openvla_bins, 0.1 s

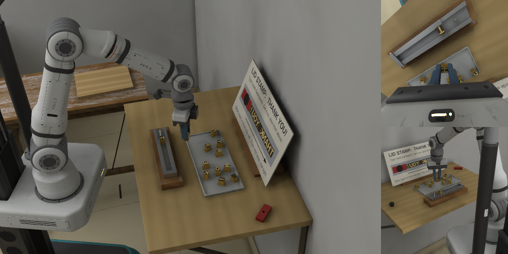R -16 21 1757, 6 77 64, 25 -63 73, 17. Camera 1242, -5 -76 -64

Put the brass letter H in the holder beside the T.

116 124 133 131 158 153 0
